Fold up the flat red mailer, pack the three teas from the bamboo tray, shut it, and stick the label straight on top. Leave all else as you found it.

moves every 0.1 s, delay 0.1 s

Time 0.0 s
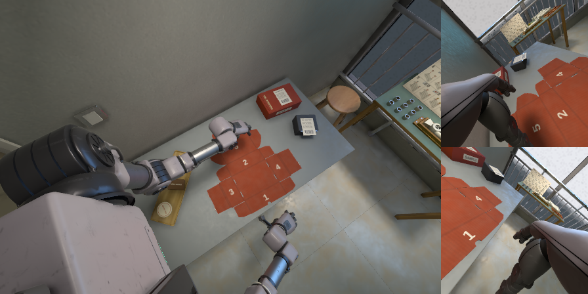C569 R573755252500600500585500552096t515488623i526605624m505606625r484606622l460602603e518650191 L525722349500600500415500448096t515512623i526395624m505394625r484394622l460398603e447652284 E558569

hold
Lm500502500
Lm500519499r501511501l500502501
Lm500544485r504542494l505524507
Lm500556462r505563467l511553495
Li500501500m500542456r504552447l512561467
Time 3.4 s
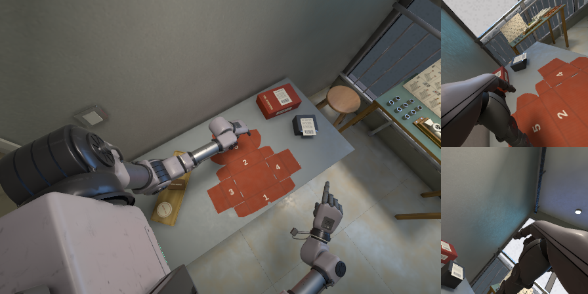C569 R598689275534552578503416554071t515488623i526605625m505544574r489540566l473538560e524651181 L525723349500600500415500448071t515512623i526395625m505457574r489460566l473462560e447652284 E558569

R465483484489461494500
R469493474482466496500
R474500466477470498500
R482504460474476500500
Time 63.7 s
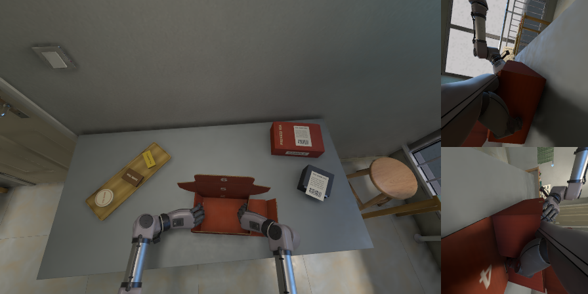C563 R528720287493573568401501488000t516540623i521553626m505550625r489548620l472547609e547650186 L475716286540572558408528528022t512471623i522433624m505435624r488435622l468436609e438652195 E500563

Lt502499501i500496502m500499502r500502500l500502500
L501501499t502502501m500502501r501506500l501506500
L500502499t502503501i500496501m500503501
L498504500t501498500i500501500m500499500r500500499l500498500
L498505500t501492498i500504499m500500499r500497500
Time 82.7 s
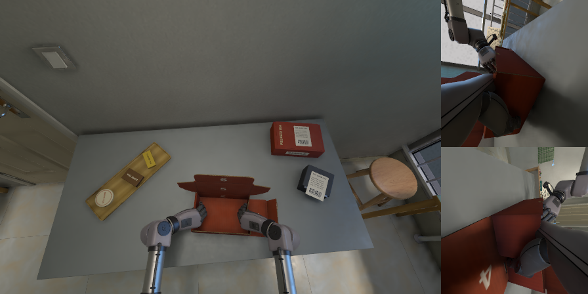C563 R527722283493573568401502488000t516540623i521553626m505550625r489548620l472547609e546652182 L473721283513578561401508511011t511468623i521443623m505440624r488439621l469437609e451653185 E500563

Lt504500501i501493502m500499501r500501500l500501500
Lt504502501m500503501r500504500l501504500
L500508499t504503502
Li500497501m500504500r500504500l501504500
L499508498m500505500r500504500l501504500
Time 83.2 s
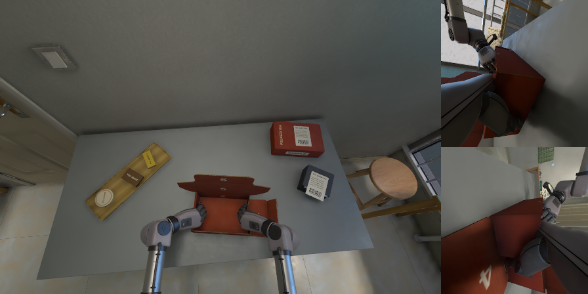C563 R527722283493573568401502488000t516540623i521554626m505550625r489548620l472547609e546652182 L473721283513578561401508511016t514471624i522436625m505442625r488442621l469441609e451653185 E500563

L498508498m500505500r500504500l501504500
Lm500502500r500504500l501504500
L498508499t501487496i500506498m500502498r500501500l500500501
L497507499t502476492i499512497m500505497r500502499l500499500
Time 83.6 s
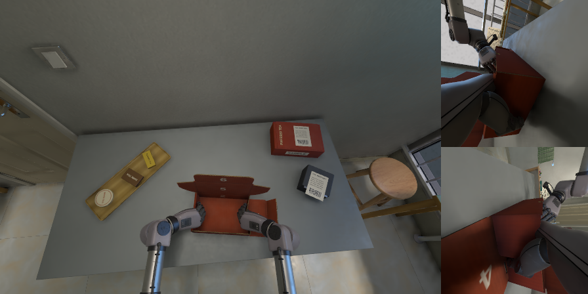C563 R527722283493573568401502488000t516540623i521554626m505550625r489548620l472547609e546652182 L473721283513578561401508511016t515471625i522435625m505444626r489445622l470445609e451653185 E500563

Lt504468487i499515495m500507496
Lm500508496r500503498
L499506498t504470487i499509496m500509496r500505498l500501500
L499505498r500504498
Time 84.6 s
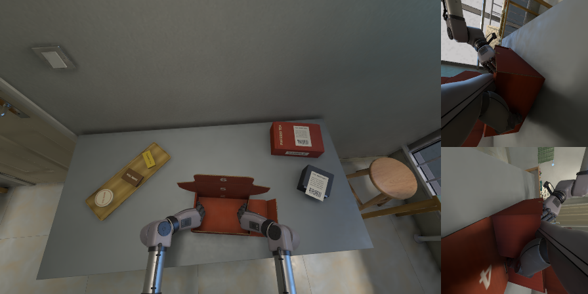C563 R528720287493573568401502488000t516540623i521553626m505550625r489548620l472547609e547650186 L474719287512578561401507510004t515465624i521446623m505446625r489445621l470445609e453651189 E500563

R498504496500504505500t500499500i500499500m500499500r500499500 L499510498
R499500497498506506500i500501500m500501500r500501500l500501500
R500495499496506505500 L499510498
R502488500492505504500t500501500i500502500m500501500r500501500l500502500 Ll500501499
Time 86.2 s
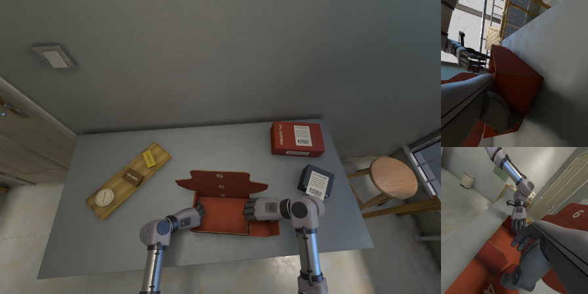C563 R535697278480598501402480505063t515507624i524585626m505585625r486585622l464586609e562653200 L474719288513578561401508512004t514464623i521445623m505445625r489445621l470445609e452651190 E500563

R500500499t500488500i501511500m500511500r499511500l498507498
Rt500489499i501508500m500511500r499510500l498510496
Rt500494500i501506500
Rt500499500
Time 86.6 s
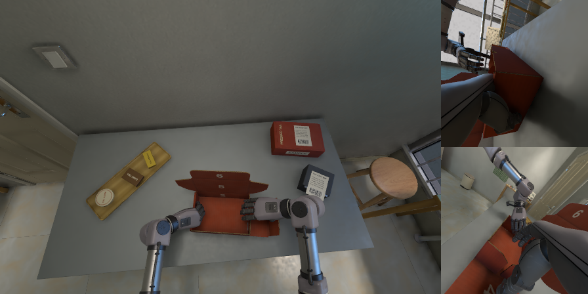C563 R535697278480598501402480505091t515492624i525598626m505599625r485599622l462595607e562653200 L474719288513578561401508512004t514464623i521445623m505445625r489445621l470445609e452651190 E500563

R502498499500501501500
R505493498
R509489497500500502500
R513487497500500504500
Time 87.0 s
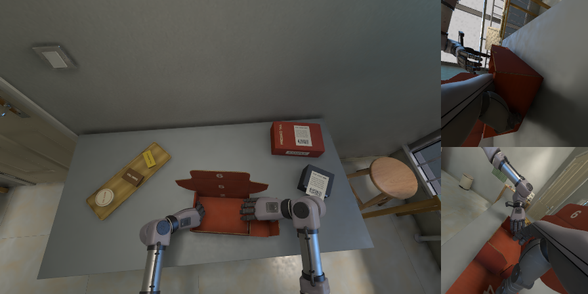C563 R536695278478598502403478506093t515492624i525600626m505601625r484601622l461598605e566653199 L474719288513578561401508512004t514464623i521445623m505445625r489445621l470445609e452651190 E500563

R519488497500501505500
R526492497500501505500
R529499497500500506500
R528506498500500506500
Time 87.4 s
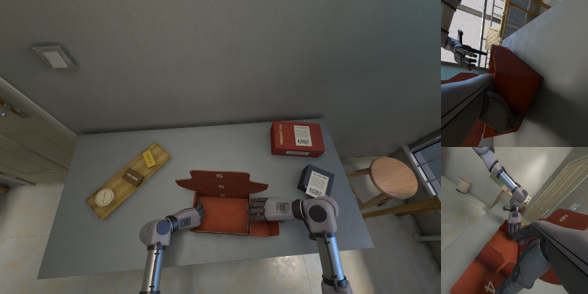C563 R544690277472596502404472507093t515492624i525600626m505601625r484601622l461598605e585648197 L474719288513578561401508512004t514464623i521445623m505445625r489445621l470445609e452651190 E500563

R523514498500500505500
R515523498500500504500
R507531499500500503500
R503536500
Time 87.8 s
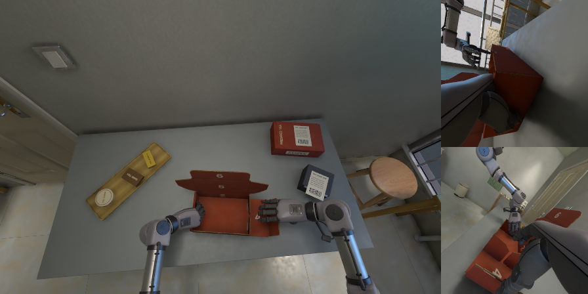C563 R552697276465594502407465506093t515492624i525600626m505601625r484601622l461598605e591646199 L474719288513578561401508512004t514464623i521445623m505445625r489445621l470445609e452651190 E500563

R501537499501500501500
R499534499501500502500
R497527499500500504500
R494517500500500506500
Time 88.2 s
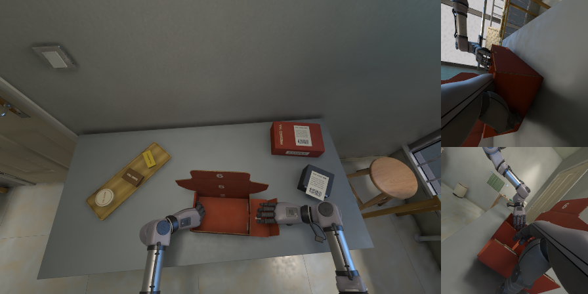C563 R551713277460592502408460506093t515492624i525600626m505601625r484601622l461598605e585648203 L474719288513578561401508512004t514464623i521445623m505445625r489445621l470445609e452651190 E500563

R491508500501500507500
R490502500501500508500
R492499500500500507500
hold
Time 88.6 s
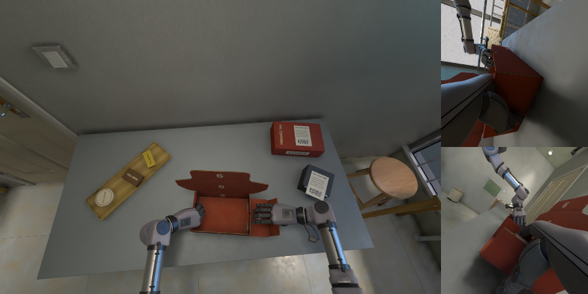C563 R547715277451587503413451506093t515492624i525600626m505601625r484601622l461598605e583649206 L474719288513578561401508512004t514464623i521445623m505445625r489445621l470445609e452651190 E500563

hold
hold
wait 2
R502500498
hold
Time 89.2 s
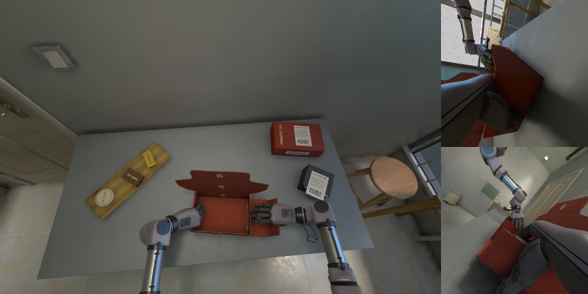C563 R546715277450587503414450506093t515492624i525600626m505601625r484601622l461598605e583649206 L474719288513578561401508512004t514464623i521445623m505445625r489445621l470445609e452651190 E500563

hold
hold
R498499499
R495497500
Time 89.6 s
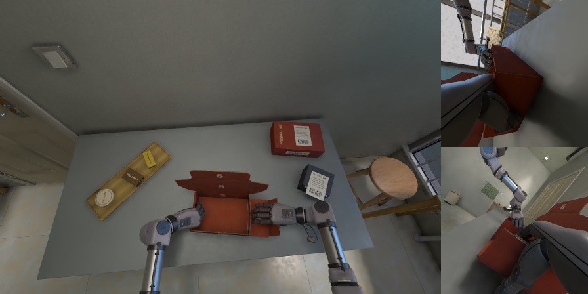C563 R546715277450587503414450506093t515492624i525600626m505601625r484601622l461598605e583649206 L474719288513578561401508512004t514464623i521445623m505445625r489445621l470445609e452651190 E500563

R493496500 L502509498503501501500
R493495500 L503509498503501503500
R495494499 L503509498504501504500
R497493499 L503509498504501504500
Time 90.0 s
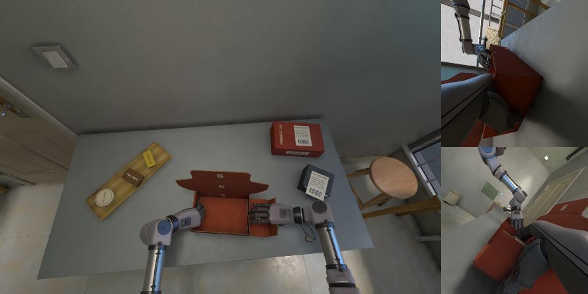C563 R543713277450587503414450506094t515491624i525600626m505601625r484601622l461598605e581650205 L474719288510578561401504512004t514464623i521445623m505445625r489445621l470445609e454651190 E500563

R497491500 L503509498503500504500
R496487500t500502501 L503509498503500503500
R493483500t501503501 L503509498503500502500
R490481500t500505501
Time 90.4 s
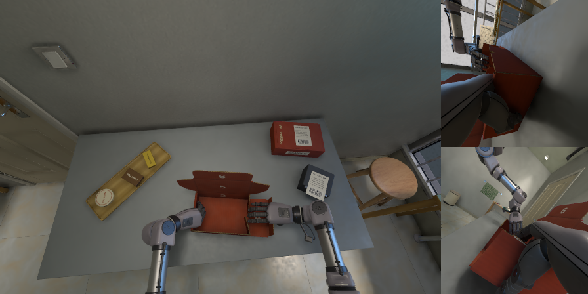C563 R541708277450587503414450506096t515489623i525600626m505601625r484601622l461598605e581650202 L474719288508578562401500513004t514463623i521444623m505445625r489445621l470445609e456651190 E500563

R486480500500500501500
R485482500t500506501
R492487500500500502500
R504494499500500502500t501505501
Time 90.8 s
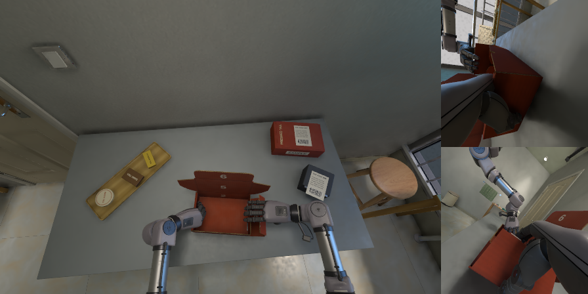C563 R535700277449586503414449506093t515492624i525600626m505601625r484601622l461598605e579650200 L474719288507578562401499512004t514463623i521444623m505445625r489445621l470445609e457651190 E500563

R520503498500500503500
R530511498500500503500
R528519498500501503500t500502501
R519526498501501504500t500499500
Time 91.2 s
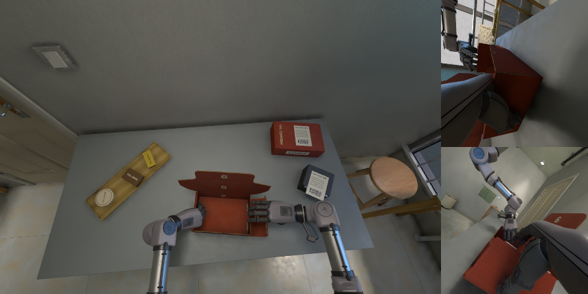C563 R544703277446584503416446506089t516496625i525600626m505601625r484601622l461598605e587648202 L474719288507578562401499512004t514464623i521444623m505445625r489445621l470445609e457650189 E500563

R508527499501500504500t500497500
R501524500500500504500
R493513500500500504500
R488503499500500503500
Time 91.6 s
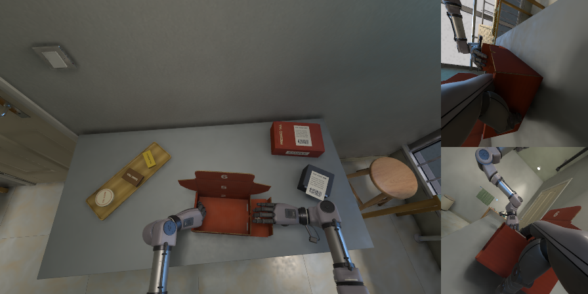C563 R546713277440580504420440506092t515493625i525600626m505601625r484601622l461598605e584649208 L474719288507578562401499512004t514464623i521444623m505445625r489445621l470445609e457650189 E500563

R488491499
R490484500
R489481500
R486481500
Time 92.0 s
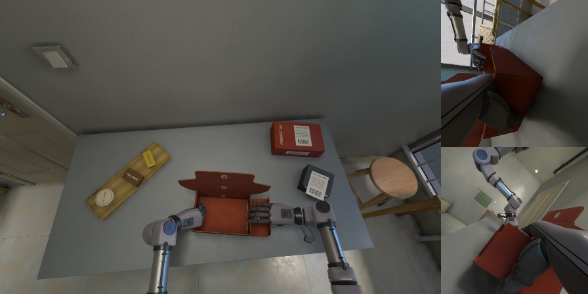C563 R540709277439579504421439506093t515492624i525600626m505601625r484601622l461598605e583649205 L474719288507578562401499512004t514464623i521444623m505445625r489445621l470445609e457650189 E500563

R483482500t499501500
R481484501
R478487501
R476490501
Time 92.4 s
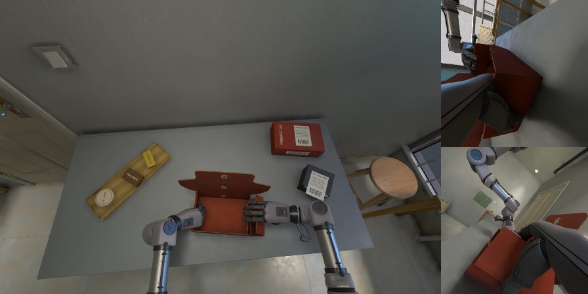C563 R533701278439579504421439506094t515491624i525600626m505601625r484601622l461598605e578651202 L474719288507578562401499512004t514464623i521444623m505445625r489445621l470445609e457650189 E500563

R478494501t500503501
R481497501t500504501
R489499500
Rt500504501
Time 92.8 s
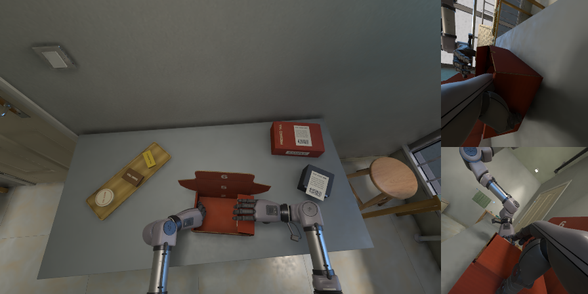C563 R524699278439579504421439506093t515492624i525600626m505601625r484601622l461598605e571652201 L474719288507578562401499512004t514464623i521444623m505445625r489445621l470445609e457650189 E500563

hold
hold
R502501500500500502500t500503501i500499500m500498500r500499500l500498501
R504502499500500503500t500501500i500495500m500495500r500495500l501496502
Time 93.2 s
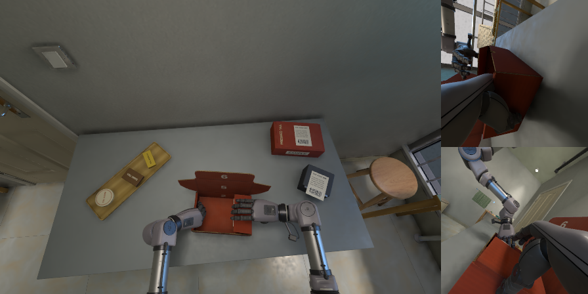C563 R524699278438579504422438506093t515492624i525600626m505601625r484600622l461597606e571652202 L474719288507578562401499512004t514464623i521444623m505445625r489445621l470445609e457650189 E500563

R505502499500500504500i499492500m500492500r501492500l501493503
R504502499500500504500t500499500i499490500m500490500r501490500l502492503
R504502499501500503500i499490500m500489500r501490500l502490502
R504502499501500503500i499490500m500489500r501489500l502490501
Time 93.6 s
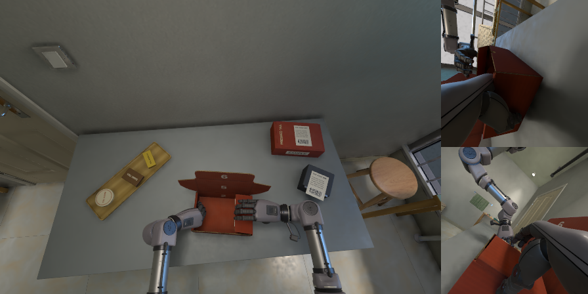C563 R525699278435576505425434506083t515491624i524589626m505590625r485590622l463588609e573652202 L474719288507578562401499512004t514464623i521444623m505445625r489445621l470445609e457650189 E500563

R504502499500500503500i499490500m500489500r501489500l502490500
R504502499500500503500t500504501i500501500m500501500r500496500l500498500
R504502499t500509502i500502500m500502500
R503503499500500501500
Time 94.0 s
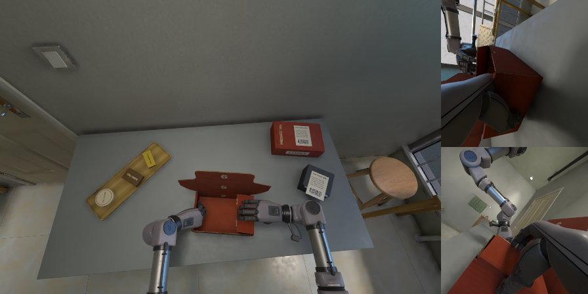C563 R527700278432573505427432505074t515495625i524584626m505585625r486582622l465582610e575651203 L474719288507578562401499512004t514464623i521444623m505445625r489445621l470445609e457650189 E500563

R502503499500500500500t500510501i500497500m500497500r500497500l500498500
R502503499500500499500
R501503499499500496500
R501503499499500494500i500498499r500498500l500498500
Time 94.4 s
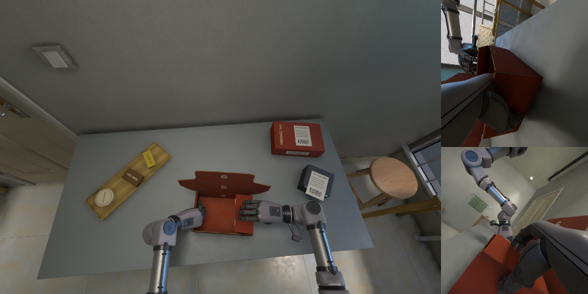C563 R527701278435576505425434506065t515501625i524581626m505582625r486579622l465579609e575651203 L474719288507578562401499512004t514464623i521444623m505445625r489445621l470445609e457650189 E500563

R500503499499500491500t501504500i500498499m500498499r500498500
R499504499499500488500i500498500l500498500
R498504499499500486500t501503500m500498500r500498500l500498500
R498505499500500486500t500503500i500498500m500498500r500498500
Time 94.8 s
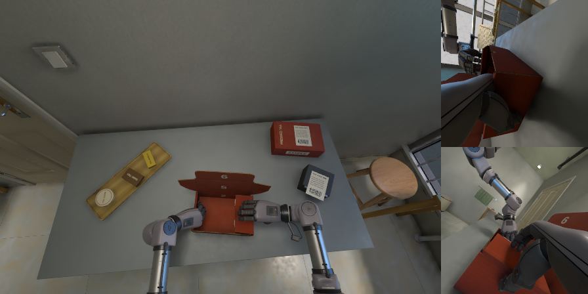C563 R527703278446584504416446506061t515504625i523579625m505580625r487577622l466577609e571652201 L474719288507578562401499512004t514464623i521444623m505445625r489445621l470445609e457650189 E500563

R498507499503500487500t500503500i500498500m500497500r500498500l500498500
R498508499506500489500t500503500i500498500r500498500l500498500
R499509500511501492500t500503500i500498500m500497500r500498500l501497500
R499510500515501494500t500503500i500497500r500498500
